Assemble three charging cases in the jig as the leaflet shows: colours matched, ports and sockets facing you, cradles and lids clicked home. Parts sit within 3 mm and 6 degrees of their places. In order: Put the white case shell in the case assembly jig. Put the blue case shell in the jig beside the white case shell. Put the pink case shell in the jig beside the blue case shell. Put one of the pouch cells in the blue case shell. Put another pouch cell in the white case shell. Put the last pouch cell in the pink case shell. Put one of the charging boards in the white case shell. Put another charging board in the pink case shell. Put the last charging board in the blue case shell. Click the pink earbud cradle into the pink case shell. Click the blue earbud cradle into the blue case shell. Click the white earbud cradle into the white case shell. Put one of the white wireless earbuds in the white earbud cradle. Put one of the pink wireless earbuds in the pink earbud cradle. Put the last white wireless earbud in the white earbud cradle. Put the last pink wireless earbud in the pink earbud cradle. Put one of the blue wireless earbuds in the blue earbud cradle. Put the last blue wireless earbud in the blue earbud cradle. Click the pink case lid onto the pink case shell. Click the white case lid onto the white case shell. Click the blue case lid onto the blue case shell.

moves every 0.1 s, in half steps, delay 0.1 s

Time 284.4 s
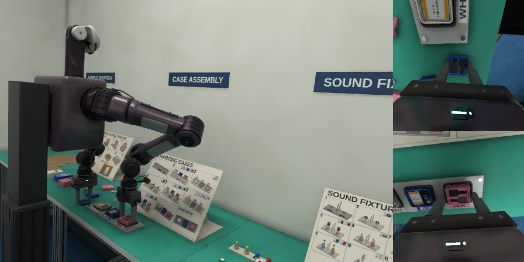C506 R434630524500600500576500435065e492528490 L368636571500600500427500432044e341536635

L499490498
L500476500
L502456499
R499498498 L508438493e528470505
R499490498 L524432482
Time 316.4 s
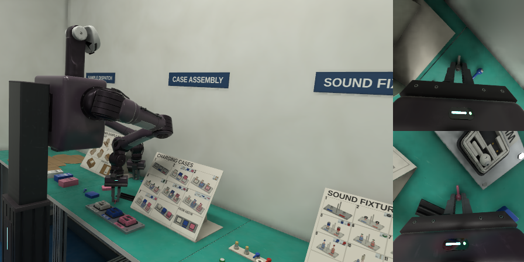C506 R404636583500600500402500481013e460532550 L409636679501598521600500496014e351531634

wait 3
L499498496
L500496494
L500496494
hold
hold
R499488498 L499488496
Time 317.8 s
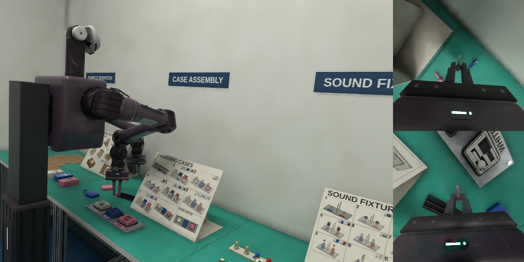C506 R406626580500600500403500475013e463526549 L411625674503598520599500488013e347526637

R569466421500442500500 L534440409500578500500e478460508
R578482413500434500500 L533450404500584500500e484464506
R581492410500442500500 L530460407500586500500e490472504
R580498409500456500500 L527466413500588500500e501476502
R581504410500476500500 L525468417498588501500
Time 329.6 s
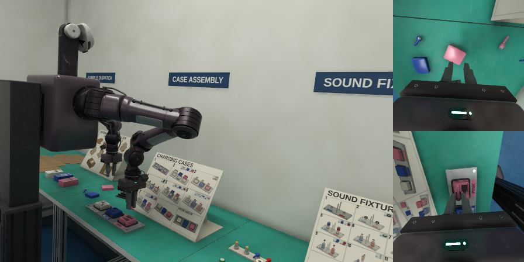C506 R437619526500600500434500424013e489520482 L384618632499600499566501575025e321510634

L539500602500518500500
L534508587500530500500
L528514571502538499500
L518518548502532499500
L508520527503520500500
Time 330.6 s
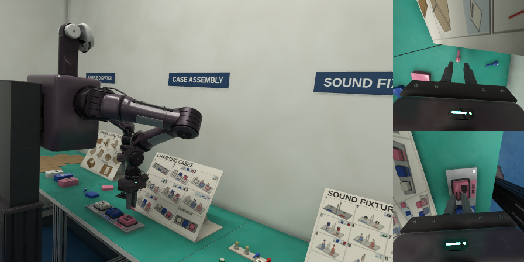C506 R437619525500600500435500424013e489520482 L396624662500600500586500551025e340513633

hold
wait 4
R492510507 L499512498
R486522512500498500500 L500526497
R485530513 L499534496
R488532511500498500500 L499536496
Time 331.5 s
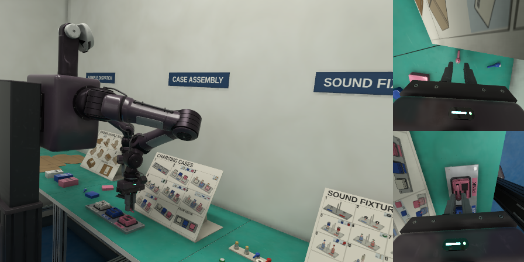C506 R435622527500600500435500424013e489522485 L396628662500600500586500551025e341515633

R493528504 L499534498
R496524498 L499528496
R499516498 L499518496
R499510498 L499510498
hold
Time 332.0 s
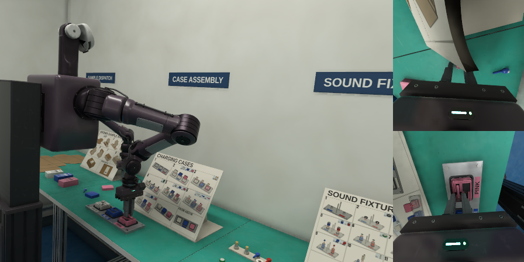C506 R434629529500600500436500424013e488526489 L396636661499600500586501551025e344520632

L499500498
R500498500500500500504 L499498498500500500486
hold
hold
hold
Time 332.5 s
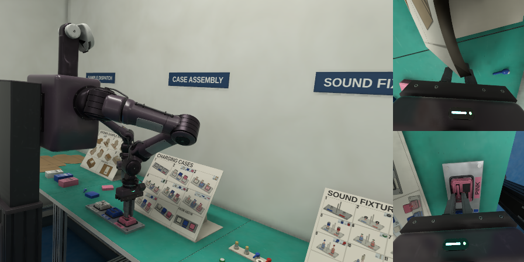C506 R434629529500600500436500423017e488527489 L396636662499600500586501551023e344521632

hold
hold
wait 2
R499490498 L497488497
R500478497500500500540 L499474496500500497500
R505464493500500500540 L500456484
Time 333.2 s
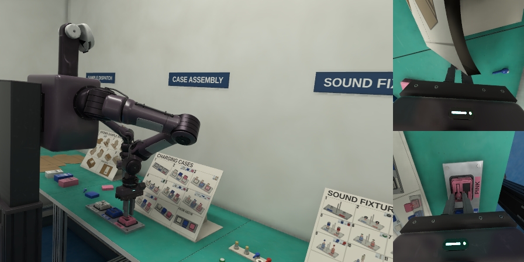C506 R434628529500600500436500423017e488526489 L396635662500600500586500551013e344520632

R514454488500500500540 L498444467500496500500
R534462475500500500540 L500442436501484502500
R555478460500500500540 L502446405500474500500
R572488440500500500540 L503456388500468500500
R583490428500500500540 L504466380498466501500e491490502
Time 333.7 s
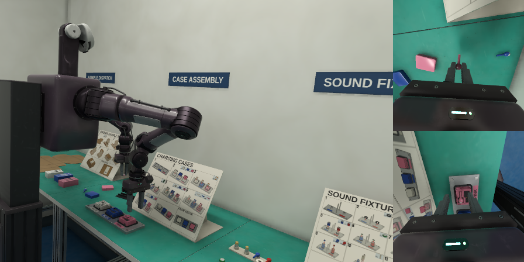C506 R443619522500600500436500423052e488519475 L397620645501600500578499563013e334512634

R585486421500500500540e444472357 L504474377498474501500e504492502
R582480418500500500540 L501478377500482500500
R573480423500500497540 L503482375
R564486428499500498540 L501488374
R551502442499500498534 L501488377
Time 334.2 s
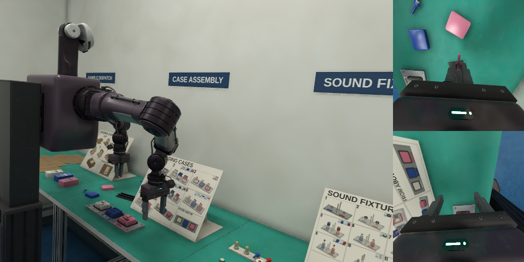C506 R466615501500600500436500423083e472513436 L398614610500600501566499575013e335511634

R535518461e473504476 L503490378
R518524479 L503492378e578508483
R506520492500500500500 L501492377e590512472
R499510498 L503492375e603502460
L501494374e610496449
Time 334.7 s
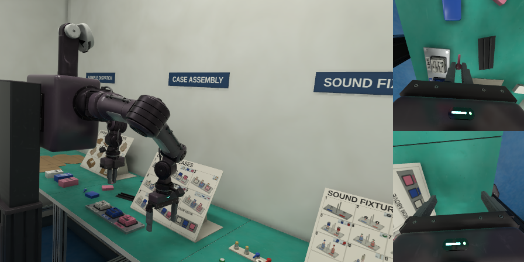C506 R473619493500600500436500423110e465513429 L399612576500600500566500575013e354514630

L501500380e609494436
L499508387e601498427
L499520408
L498528430
L496528461
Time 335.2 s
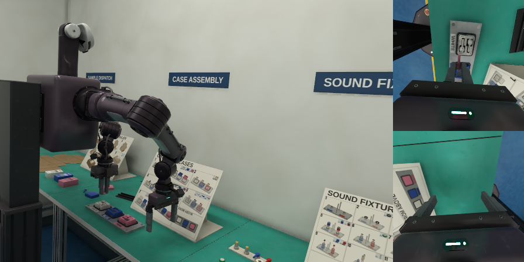C506 R473619493500600500436500423110e465513429 L400615546500600501566499575013e382515612

L497522487
L497512497
hold
hold
hold
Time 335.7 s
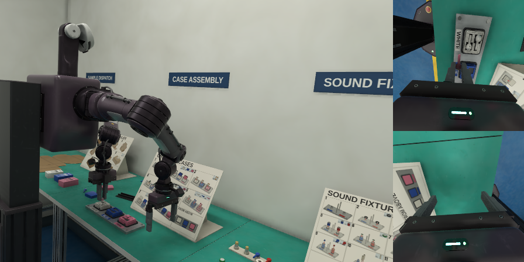C506 R473619493500600500436500423110e465513429 L400619542500600500566500575013e386519608

B501494500
B503483500
B505471500
B507462500
B508456500
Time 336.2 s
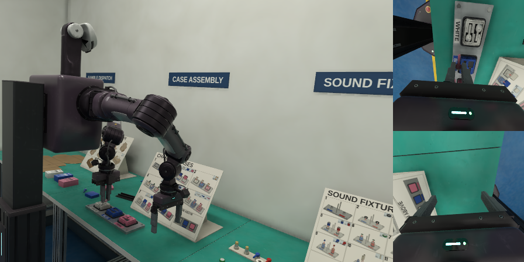C506 R480619489500600500436500423110e471513426 L407618538501600500566500575013e392519604

B509453500
B509453500
B508457500
B506465500
B504474500
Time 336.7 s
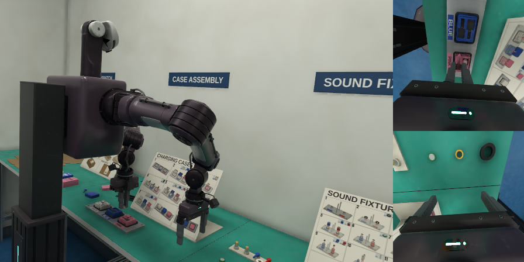C506 R503620475499600500436500423110e493513413 L430619524500600500566500575013e414519591

B502485500
hold
hold
hold
hold
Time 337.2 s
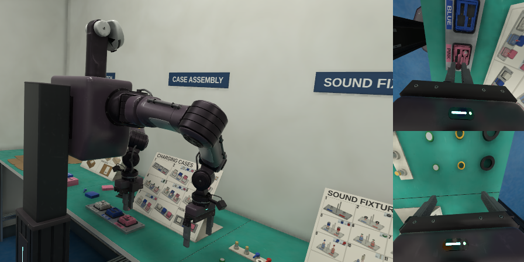C506 R507619473500600500436500423110e500513409 L434618522500600500566500575013e420519588

hold
hold
hold
hold
hold
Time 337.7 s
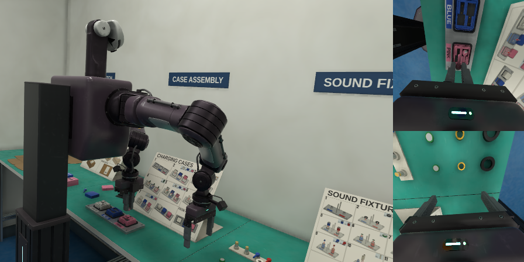C506 R508619472500600500436500424110e499513409 L435619522500600500566500575013e420519587

hold
hold
hold
hold
hold
